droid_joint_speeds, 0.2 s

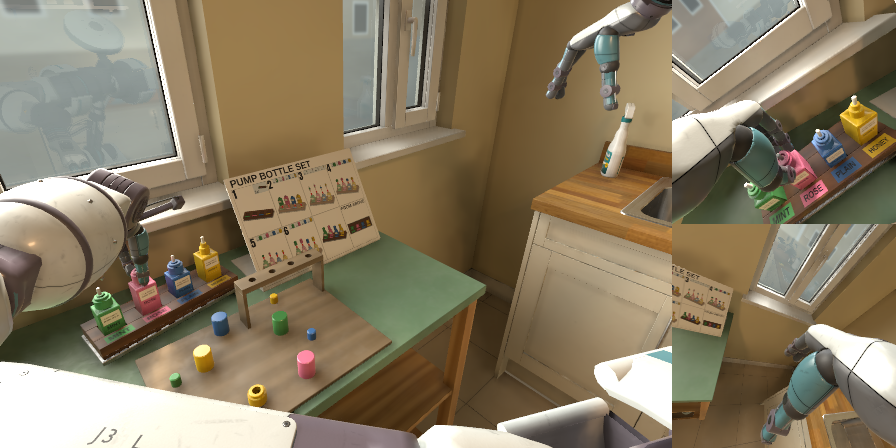R joints 127 53 -54 104 -105 105 -136, 705 -281 1320, 0 0 -100, 100 0 0, 119, tips 21 -14 152, 30 130 154, 6 130 155. L joints 143 72 -119 84 69 -54 48, 807 658 990, 4 2 -100, -89 -46 -5, 24, tips 22 -32 153, 34 -75 155, 9 -77 154. Torso joints 398. Base. Camera 36 400 1455, 86 -21 -46, -24 -97 -2

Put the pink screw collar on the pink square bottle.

[0.00, 0.00, 0.00, 0.00, 0.00, 0.00, 0.00, 0.00, 0.000, 0.000, 0.000, 0.000, 0.000, 0.000, 0.000, 0.000, 0.000, -0.05, 0.05, 0.03, -0.29, 1.14, 0.47, -1.95, 0.93, 0.000, 0.000, 0.000, 0.000, 0.000, 0.000, 0.000, 0.000, 0.000, 0.001, 0.000, 0.000, 0.00]
